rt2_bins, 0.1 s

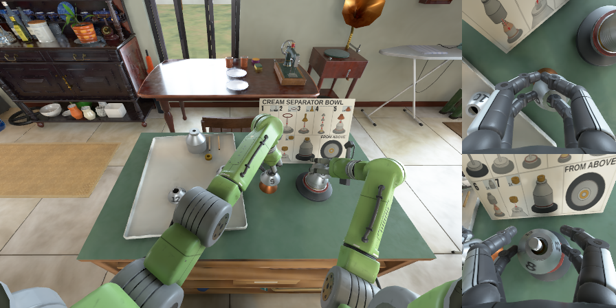R 593 -363 132, 70 15 -70, 4 -98 -17, 70, tips 19 -43 147, 18 42 147, -18 45 147, -18 -45 147. L 612 -155 102, 21 -18 -96, -65 -76 0, 0, tips 18 9 146, 18 -4 146, -18 -10 145, -18 10 146. Base. Camera 115 -3 693, 70 0 -72, 0 -100 0

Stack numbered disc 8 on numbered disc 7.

0 128 128 128 128 128 128 114 128 128 128 128 128 128 128 128 128 128 129 128 128 126 122 128 128 128 255 128 128 128 128 128 128 128 128 128 128 128 128 128 128 128
